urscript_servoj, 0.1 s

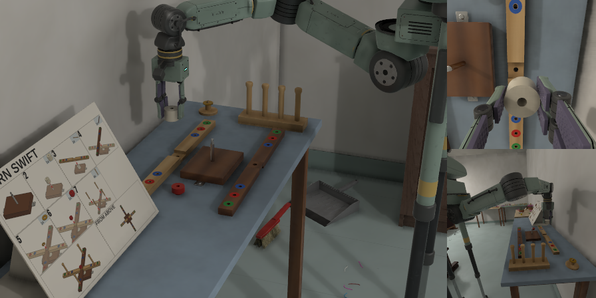R joints 24 107 -93 83 -73 89 -34, 772 185 142, 1 0 -100, 100 5 1, 37. Torso joints 617. Base. Camera -57 1765 898, 36 -82 -44, -92 -39 -1
servoj([0.4128, 1.8746, -1.6215, 1.4496, -1.2701, 1.5546, -0.5906])
rq_move(176)
set_torso([0.617])
set_base([0.000, 0.000, 0.0000])

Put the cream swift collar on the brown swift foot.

servoj([0.4955, 1.9031, -1.5829, 1.6385, -1.2402, 1.5409, -0.4895])
rq_move(254)
set_base([0.000, 0.000, -0.0002])
